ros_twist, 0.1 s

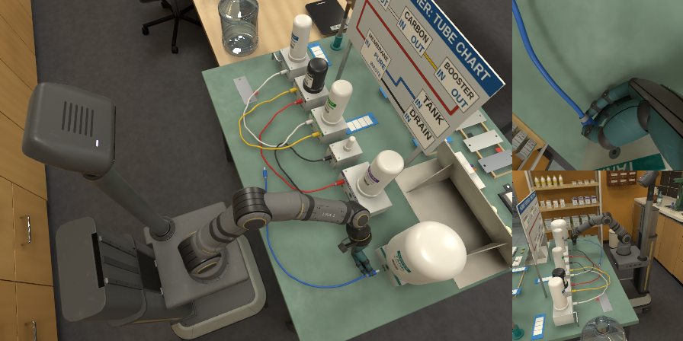R 527 -218 43, 16 -95 -25, 2 26 -97, 9, tips 14 30 103, 21 51 105, 6 52 104. Base. Camera 162 -207 1043, 14 39 -91, 94 -34 0

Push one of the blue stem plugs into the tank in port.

twist: {linear: {x: 0.061, y: -0.001, z: 0.000}, angular: {x: 0.00, y: 0.00, z: 0.00}}
gripper: {position: 0.000}
thumb: {thumb_x: 0.000, thumb_y: 0.000, thumb_z: 0.000}
index: {index_x: 0.000, index_y: 0.000, index_z: 0.000}
middle: {middle_x: 0.000, middle_y: 0.000, middle_z: 0.000}
cmd_vel: {linear: {x: 0.000, y: 0.000}, angular: {z: 0.00}}
